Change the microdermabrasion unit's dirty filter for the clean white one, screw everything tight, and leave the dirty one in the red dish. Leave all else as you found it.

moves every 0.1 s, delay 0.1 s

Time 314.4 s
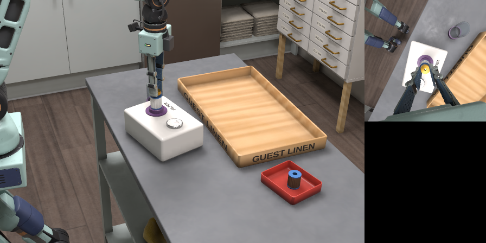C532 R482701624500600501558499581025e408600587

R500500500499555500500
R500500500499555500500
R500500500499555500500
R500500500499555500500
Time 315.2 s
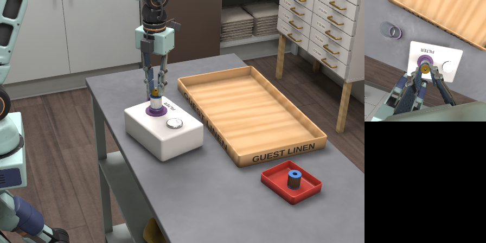C532 R482701624500600500582500442025e407600591

R500500500500525500500
hold
hold
R500500500500500500513
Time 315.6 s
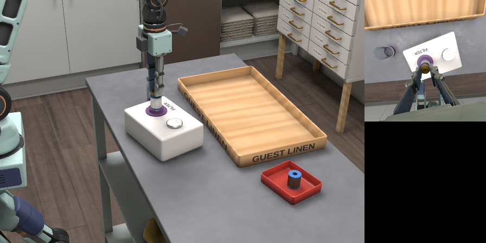C532 R482701624500600500550500413025e406600592

hold
hold
hold
R500500500500498500500
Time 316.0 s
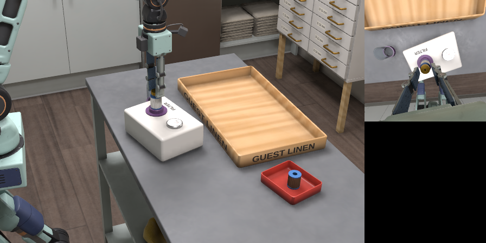C532 R482701624500600500550500413038e406601592

R500500500500481500500
R500500500500459500500
R500500500500448500500
R500500500500446501500
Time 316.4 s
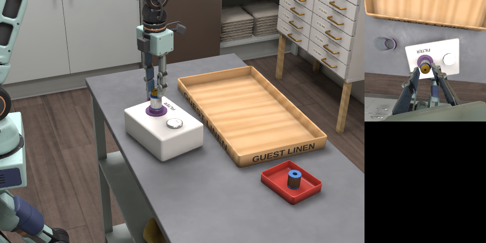C532 R482701624500600500580500441038e407600591

R500500500500445501500
R500500500501445500500
R500500500501445500500
R500500500500446500500
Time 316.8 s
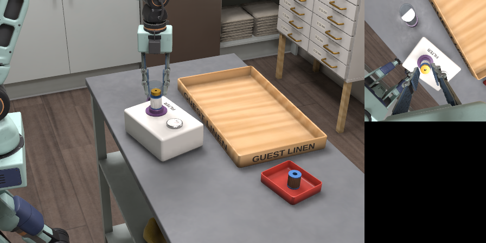C532 R482701624500600500600500510038e408601589

R500500500500446501500
R500500500501445501500
R500500500501445500500
R500500500500445500500e504500491
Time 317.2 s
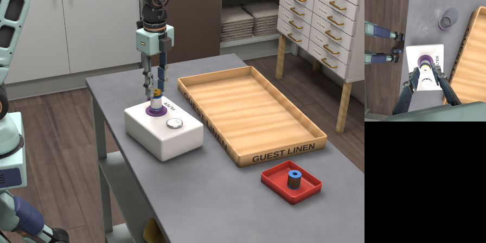C532 R482701624500600500551500586038e409601586

R500500500500446500500
R501501500501446501500
R500501500501445501500
R500500500500445500500
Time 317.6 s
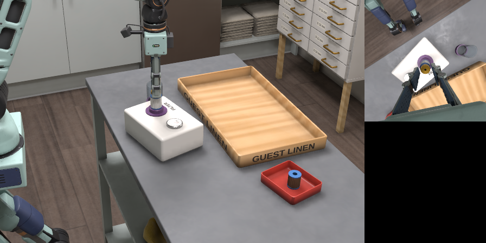C532 R482701624500600500471500596038e411601583

R499500500500444500500
R499500500500446500500
R500500500501446500500
R500500500501445501500
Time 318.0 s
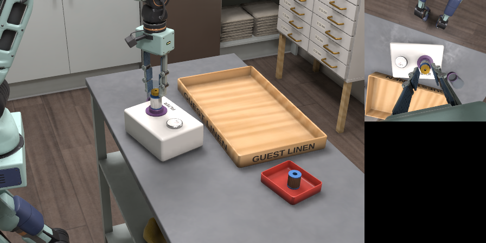C532 R482701624500600500409500542038e412601580

R500500500500445500500
R500500500500445500500
R500500500500445500500
R501500500501445500500
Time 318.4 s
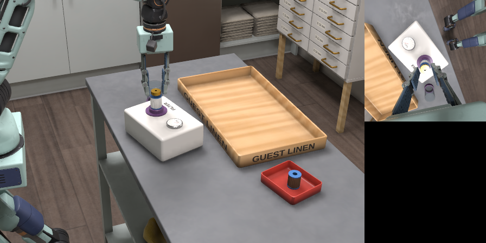C532 R482701624500600500405500470038e413602578

R500500500501446500500
R500500500500445500500e508504488
R500500500500444500500
R500500500500445501500
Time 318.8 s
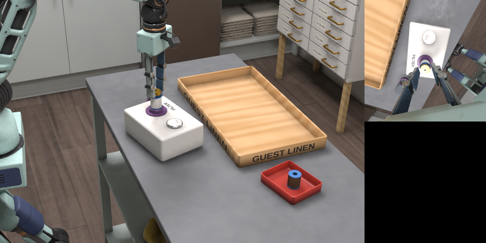C532 R482701624500600500458500409038e416603574

R500500500500446501500
R500500500501447500500
R500500500501463500500
hold
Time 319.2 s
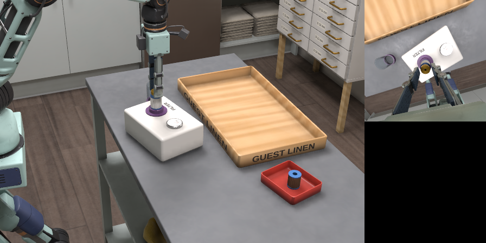C532 R482701624500600500538500408038e419605569

R500500500500498500500
hold
R500500500500500500462
hold
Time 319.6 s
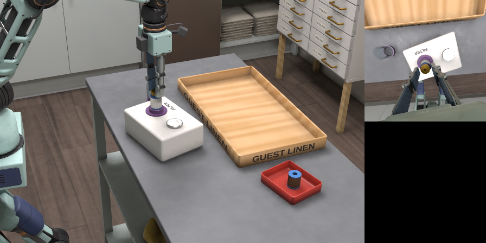C532 R482701624500600500550500414038e420605568

hold
hold
hold
hold
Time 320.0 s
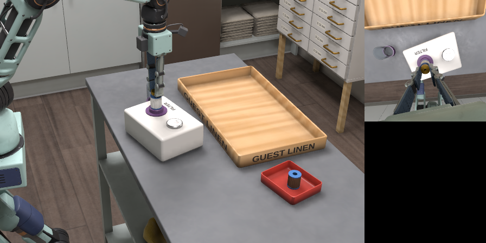C532 R482701624500600500550500414025e420605568

R500500500500502500500
R500500500500519500500
R500500500500541500500
R500500500500552500500
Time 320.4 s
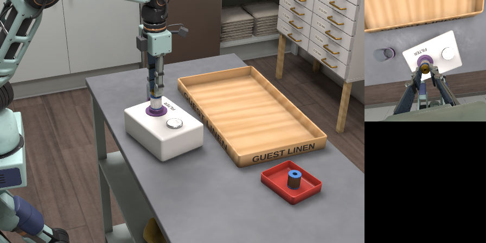C532 R482701624500600500532500405025e418604570

R500500500499555500500
R500500500499555500500
R500500500499556500500
R500500499499556500500
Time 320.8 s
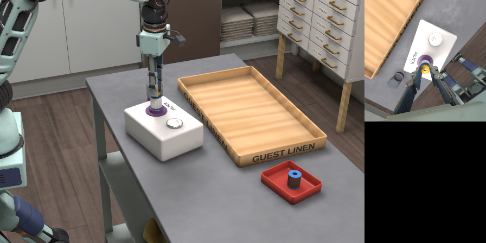C532 R482701624500600501451501413025e415603575

R500500499499554500500
R500500499499555500500
R500500500499555500500
R500500500498555500500
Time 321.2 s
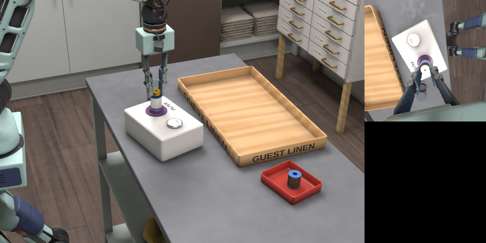C532 R482701624500600501402501478025e412601579

R500500500499555501500
R500500499499556501500
R500500499499556500500
R500500500499555500500
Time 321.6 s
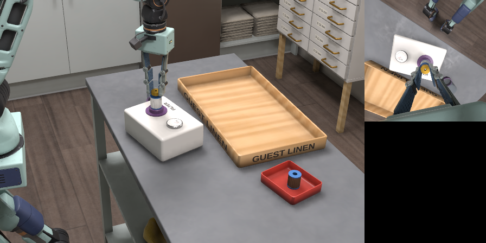C532 R482701624500600500413500549025e411601581

R500500500499554500500
R500500500499554500500
R500500500499554500500
R500500500499555500500
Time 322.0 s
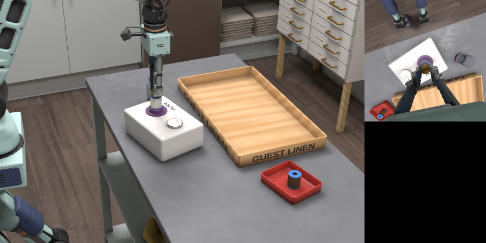C532 R482701624500600500478500598025e410601584

R500500500499555500500
R500500500499555500500e498500503
R500500500498555500500
R500500500498555500500
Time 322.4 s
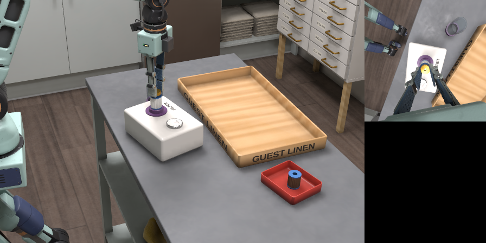C532 R482701624500600501566499575025e409601587

R500500500499555500500
R500500500499555500500
R500500500499555500500
R500500500499555500500
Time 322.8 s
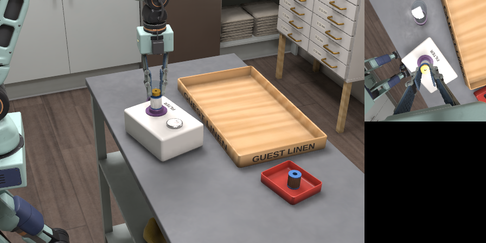C532 R482701624500600500599500511025e408601589

R500500500499555500500
R500500500499555500500
R500500500499553500500
R500500500499537500500
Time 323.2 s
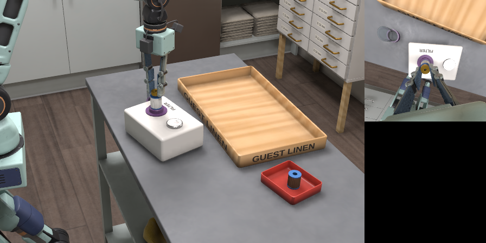C532 R482701624500600500575500434025e407601592

hold
hold
hold
R500500500500500500513
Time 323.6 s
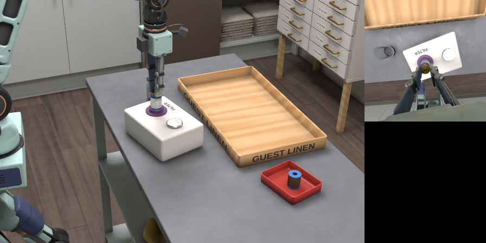C532 R482701624500600500550501413025e406601593

hold
hold
hold
R500500500500491500500
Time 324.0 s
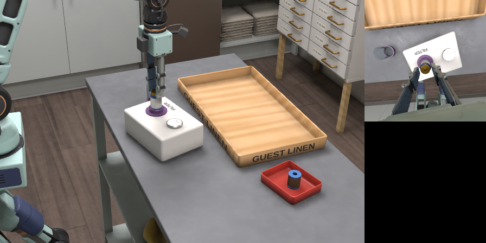C532 R482701624500600501550501413038e406601593

R500500500500470500500
R500500500500453500500
R500500500500446500500
R500500500501445500500
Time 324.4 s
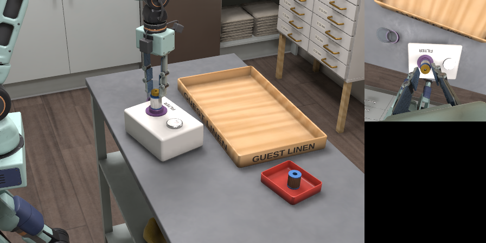C532 R482701624500600500591500458038e407601591

R500500500501445500500
R500500500500445500500
R500500500500445500500
R500500500501445501500e504500491
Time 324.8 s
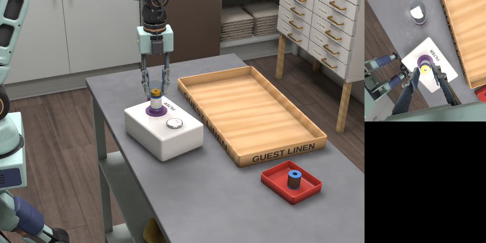C532 R482701624500600500596500529038e408601589

R500500500501445501500
R500500500500445500500
R500500500500445500500
R500500500501445500500
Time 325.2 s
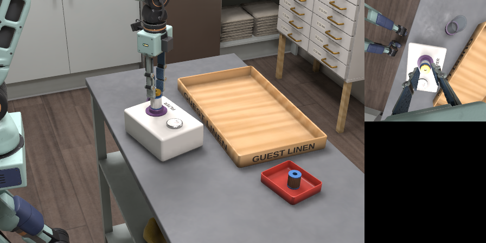C532 R482701624500600500542500591038e409601586

R500500499501445501500
R500500500500445501500
R500500501500444500500
R500500500501446500500
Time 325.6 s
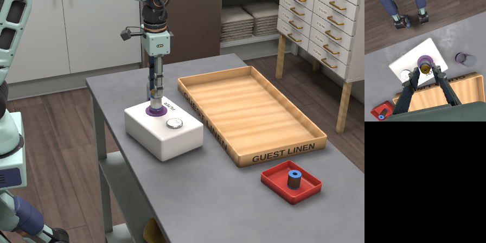C532 R482701624500600500451500587038e411601583

R500500499501445500500
R500500500500445500500
R500500500500444500500
R500500500500445501500
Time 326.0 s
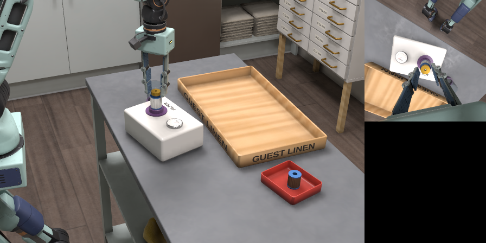C532 R482701624500600500405500532038e412601581

R500500500500445501500e506503489
R500500500501445500500
R500500499501445500500
R500500500501445500500
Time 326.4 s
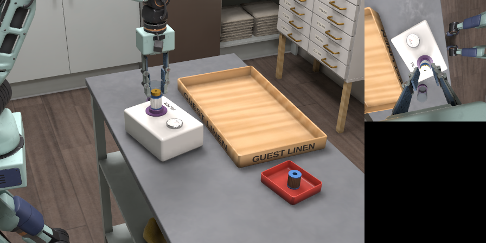C532 R482701623500600500413500451038e414602577

R500500501500445500500
R500500500500445500500
R500500500501445500500
R500500500501445501500
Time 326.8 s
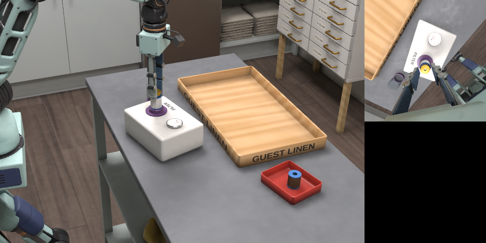C532 R482701624500600500479500402038e416603573

R500500500500446500500
R500501500500454500500
R500500500500475500500
hold
